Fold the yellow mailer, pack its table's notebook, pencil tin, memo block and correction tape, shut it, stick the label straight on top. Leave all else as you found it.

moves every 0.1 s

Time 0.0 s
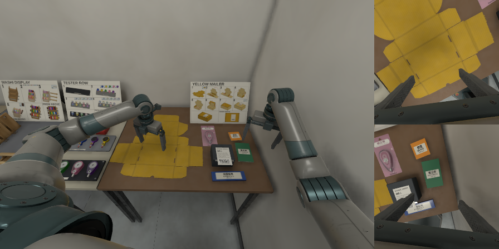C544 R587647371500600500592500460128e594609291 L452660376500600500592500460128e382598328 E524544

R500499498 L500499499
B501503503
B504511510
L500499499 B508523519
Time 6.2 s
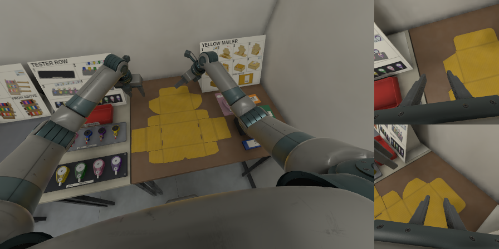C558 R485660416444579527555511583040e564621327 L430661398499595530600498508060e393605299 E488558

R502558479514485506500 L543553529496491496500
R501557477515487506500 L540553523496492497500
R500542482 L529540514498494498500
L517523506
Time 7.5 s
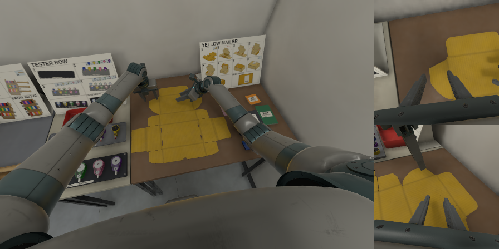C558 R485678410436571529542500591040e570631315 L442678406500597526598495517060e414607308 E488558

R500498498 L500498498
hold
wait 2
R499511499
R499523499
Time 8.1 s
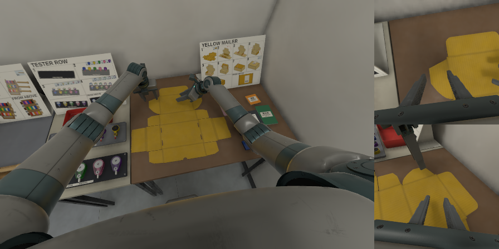C558 R485679410436571529542500591040e570631315 L442678406500597526598495517060e413607308 E488558

R499527499
R499523499 L500501499
R500517499 L500513499e507498503
R500514499 L500527499e512501503
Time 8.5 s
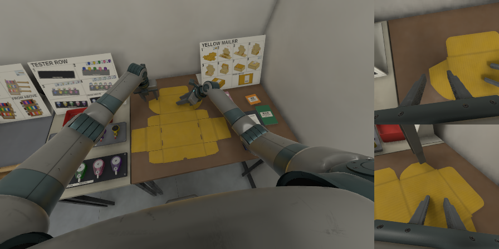C558 R485686410436571529542501591040e567632314 L442680406500597526598495517060e414607308 E488558

R500513499 L500531498
R500514498 L502526499
R501515498 L504516500
L507509501
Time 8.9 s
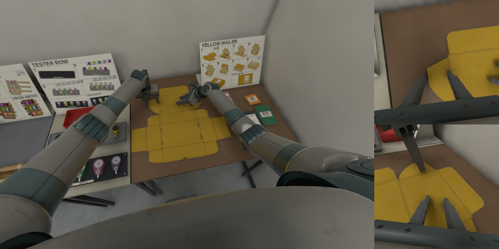C558 R484687411434569530542500591040e566632315 L443687407500597526598495517060e417608309 E488558

L509504502
L510500502
R501515496 L509495502
L509490502500500499500
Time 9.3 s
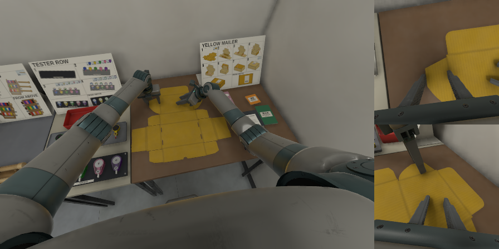C558 R485687412434569531542500591040e567632315 L444688408499597526598496518061e420608310 E488558

L511485502
L512482502
L515480502
L516480502500500498500
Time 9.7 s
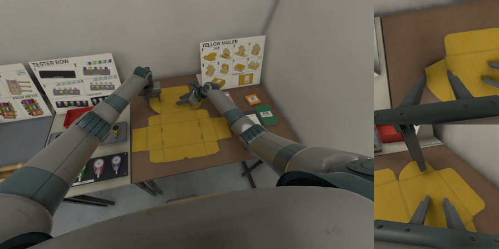C558 R484687412434569531542500591040e567632315 L446684408499597526598496518062e420607311 E488558

L518480503500500497500
L519481503500500496500
L521482503501500492500
L521483503501501488500
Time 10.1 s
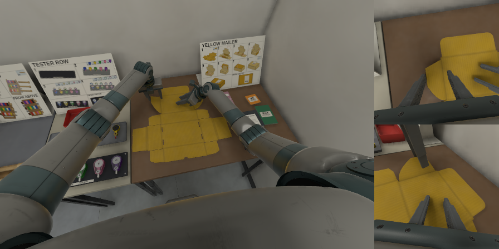C558 R484687412434569531542500591040e567632315 L449677409501597526598494518062e420605312 E488558

L509486501501501483500
L495491499501501479500
L482503497501501478500
L477513496502500478500
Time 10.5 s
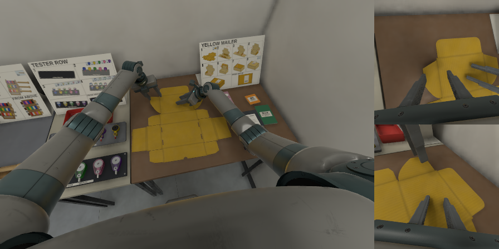C558 R484687412434568531542500591040e566632315 L448675408521594526595474517060e413607309 E488558

L480523497502500481500
L489529498501500484500
L503523500501501489500
L515512502500500495500
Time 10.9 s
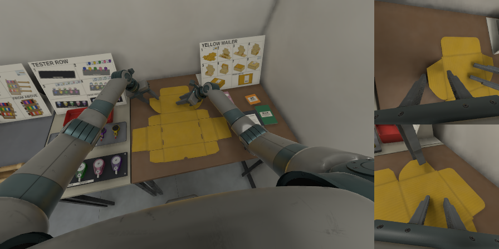C558 R484687412434569531542500591040e567632315 L445682408536589527590458516060e411610306 E488558

L522497502499500503500
L522487500497500508500
L519486500498501508500
hold
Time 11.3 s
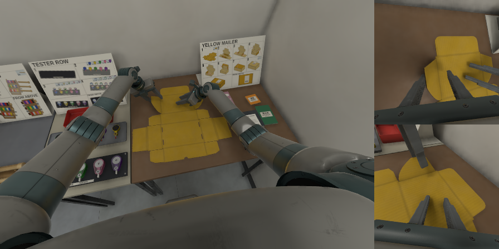C558 R484687412434569531542500591040e567632315 L451680408531592525592465516061e414609308 E488558

hold
L503498500
hold
hold
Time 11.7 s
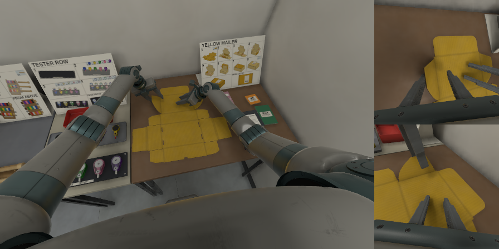C558 R484687412434569531542500591040e566632315 L452679408530592525593466516061e415609308 E488558

hold
L500500500499500500460
R503512495 L499500500499500500460
R504495492 L499500500500500500460
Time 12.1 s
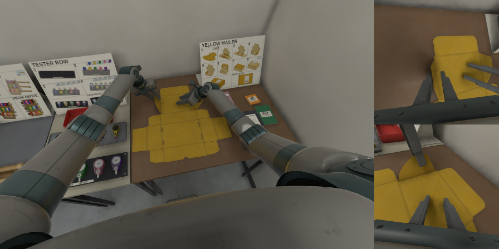C558 R485687411434569531542500591040e567632315 L451679408530592524593466516020e415608308 E488558

R507477486498499497500 L500500499500500500476
R514471470499495498500 L501500491500500498500
R521471455500490499500 L502499482501499497500
R528483438500486499500 L503499474501499496500e480517480
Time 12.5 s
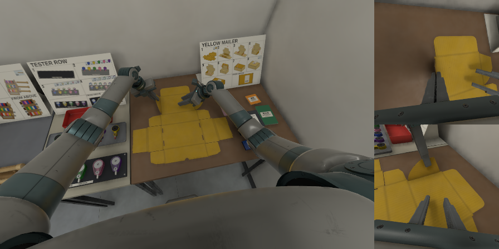C558 R488681403435571527539500592040e574633310 L452679405531592525592464517002e413611304 E488558

R531490432500485500500 L504499470501499496500
R532494430500485500500 L503500471501499495500
R532496431500485501500 L504501471500499495500
R531497431500484501500 L504501472500499494500
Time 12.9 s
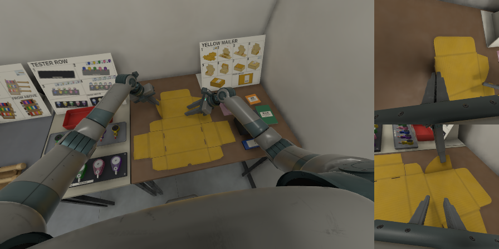C558 R499678381431571517523499597040e590636300 L453679396535590527590459518002e406617297 E488558

R531497431499484501500 L504500472500499495500
R532497431499484500500 L504500471501499495500
R532496431499485500500 L503500472501499495500
R532497430500484500500e542490467 L503500480
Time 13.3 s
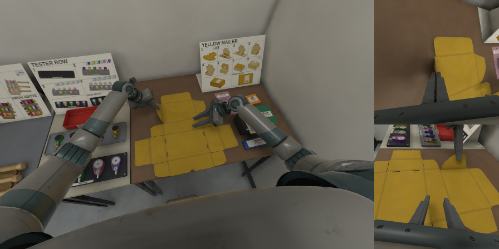C558 R509677361430571505507500600040e605634290 L454679388540587528587454519002e401623289 E488558

R532497430500484500500e540488466 L501500488
R532497431499484500500
R531498432499485500500
R528507434499485501500
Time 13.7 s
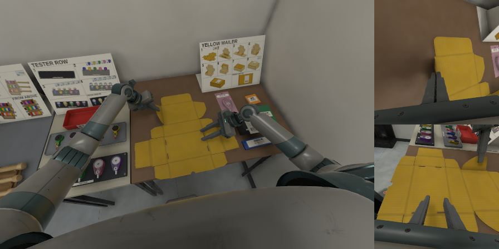C558 R519677340430571494491500600040e618630279 L455680387541587529586453519002e399624286 E488558

R523515439499485501500
R515515456
R508510475500493500500
R503504489
